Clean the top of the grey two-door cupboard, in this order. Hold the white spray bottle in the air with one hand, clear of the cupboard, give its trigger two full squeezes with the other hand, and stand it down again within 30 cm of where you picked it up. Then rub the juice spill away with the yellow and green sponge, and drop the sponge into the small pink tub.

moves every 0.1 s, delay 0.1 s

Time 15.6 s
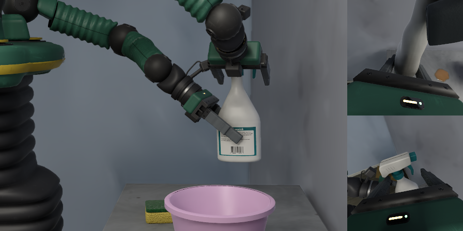C508 R543527587526550582595500470100e461446541 L544564590576560475468500405057e464506679

R482485462500505500500 L507505501500500500500
R480498466500509500500 L516515502500500501500
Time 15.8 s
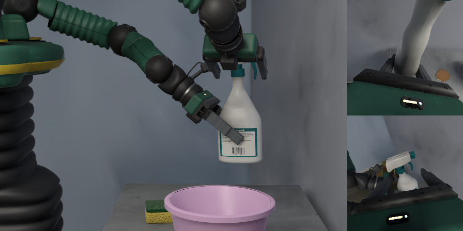C508 R540524581528550582595500467100e459445539 L545565590575561475468500405057e464506678

R479511473499512500500 L524522503500500502500
R480520480499514501500 L525527504
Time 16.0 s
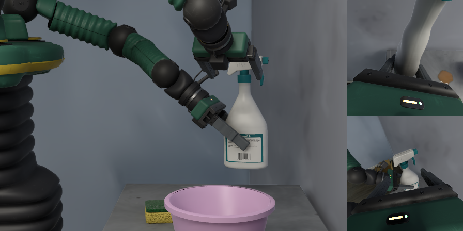C508 R536525573535550579592500460100e455441536 L549570590574562475468500405057e464506676

R482523485500515501500 L522526503500500501500
R485518491500511501500e496499494 L513522503
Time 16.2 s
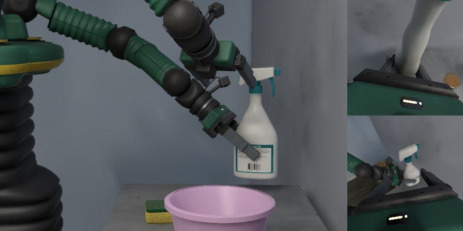C508 R532530569543551575587500451100e452438533 L555576590573563475468500405057e464508671

R489510495499507500500 L505514502500500500500
R494503499 L499508502
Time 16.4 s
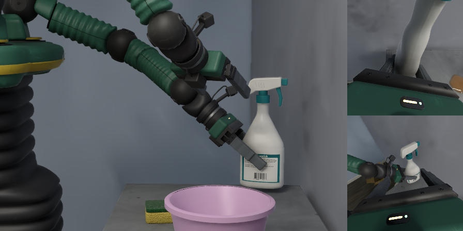C508 R530535567549551571582500443100e450437531 L558582590573564475468500405057e463510666

L499504502500500500540
L498500501500500500540
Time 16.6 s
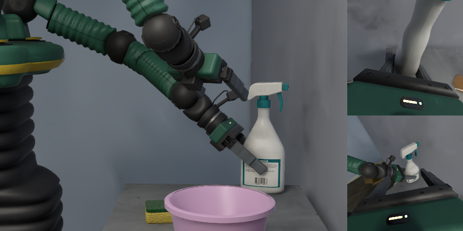C508 R529535567549551570582500443100e449437531 L559584590573564475468500405057e463511664

L498498501500500499540
L498500502500500499527
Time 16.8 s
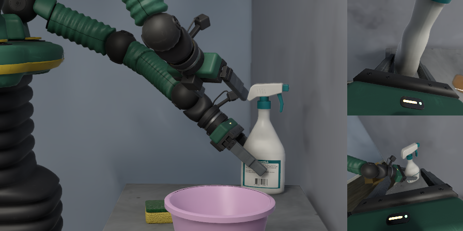C508 R529535567549551570582500443100e450437531 L558583590573564475468500405086e463511664

L498500502500500500500
hold
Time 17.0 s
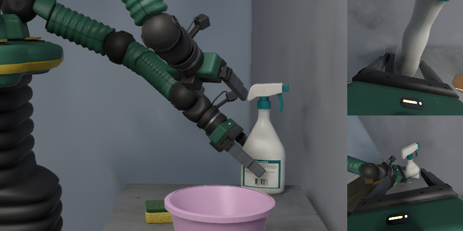C508 R529535567549551570582500443100e450437531 L558584590573563475467500405099e463511665

hold
R498498501
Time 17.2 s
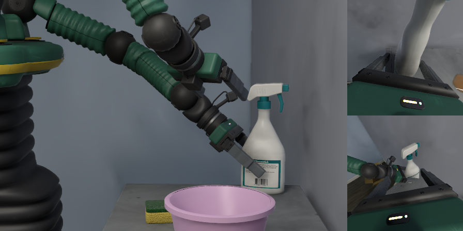C508 R529535567549551570582500443100e450437531 L558584590573564475467500405099e463511665

L499498501
hold
